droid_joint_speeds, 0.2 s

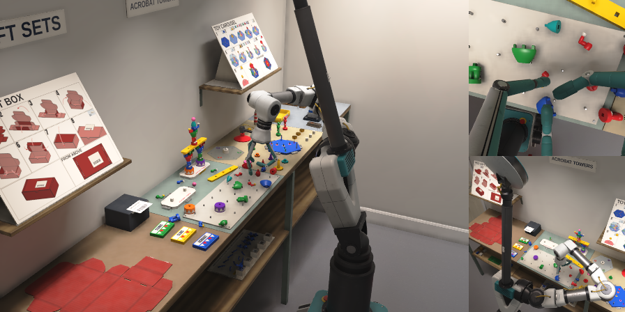R joints 131 64 -93 129 -80 87 -5, 472 -172 54, 19 11 -98, -33 -93 -17, 8, tips 0 0 199, 14 8 146, -13 8 146. Torso joints 128. Camera -228 1682 1002, 35 -84 -40, -92 -39 0

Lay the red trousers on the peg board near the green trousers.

[0.18, -0.05, 0.07, 0.19, 0.20, 0.06, 0.26, 0.96, 0.000, 0.000, 0.000, 0.000, 0.000, 0.000, 0.000, 0.000, 0.000, -0.005]
